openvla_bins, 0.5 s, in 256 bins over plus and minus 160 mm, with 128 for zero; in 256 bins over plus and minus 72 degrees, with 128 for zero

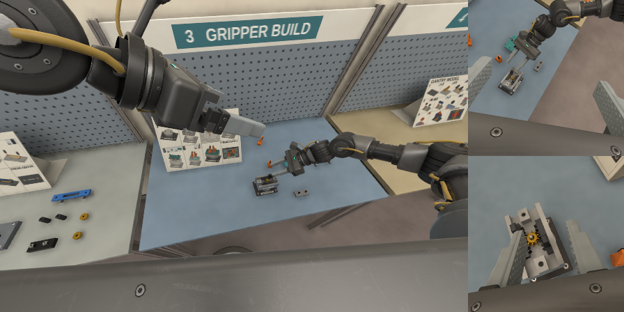R 186 61 719, -76 38 53, 1 -81 59, 43. L -1 -74 256, 72 6 69, 52 61 -60, 110. Base. Camera 1611, 0 -59 -80

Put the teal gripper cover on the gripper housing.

153 116 139 128 149 156 100 128 128 128 128 128 128 255 128 128 128
